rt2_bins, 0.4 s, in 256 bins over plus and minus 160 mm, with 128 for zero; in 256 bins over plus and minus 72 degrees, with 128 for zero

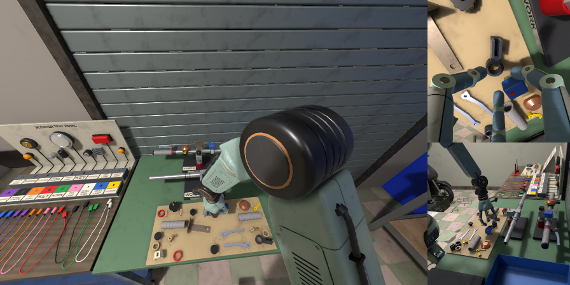R 373 190 68, 13 -8 -99, 55 -83 14, 40, tips 0 -28 147, 25 14 147, -24 14 147. Base. Camera 58 208 739, 77 -2 -64, -3 -100 0

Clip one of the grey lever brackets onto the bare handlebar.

0 128 128 126 128 128 128 181 128 128 128 128 128 128 128 128 128 128 128 128
